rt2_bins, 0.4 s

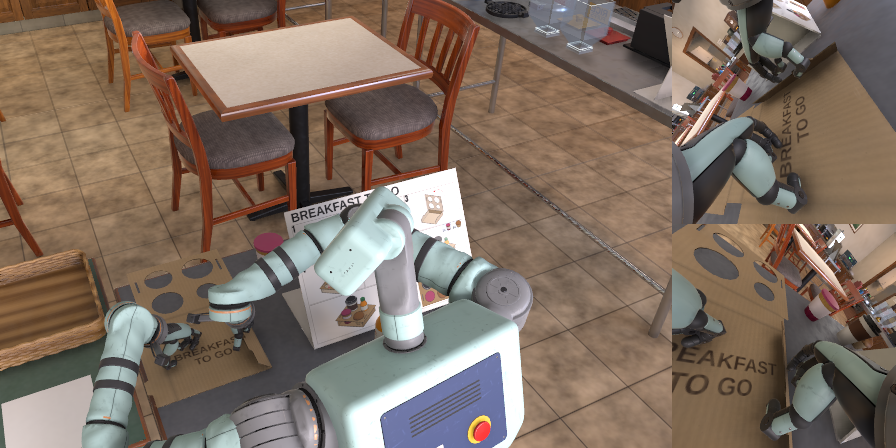R 497 115 804, -7 6 -100, 74 -66 -9, 29, tips 13 11 91, 13 68 92, 5 37 62. L 535 237 779, 0 0 -100, -39 92 0, 25, tips 13 -13 90, 13 -65 91, 5 -37 63. Base. Camera -445 483 1853, 68 -43 -60, -53 -85 1

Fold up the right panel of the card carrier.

0 129 135 116 128 128 128 165 128 128 128 128 128 128 128 128 128 128 128 128 128 128 128 158 128 127 128 128 128 128 128 128 128 128 128 128
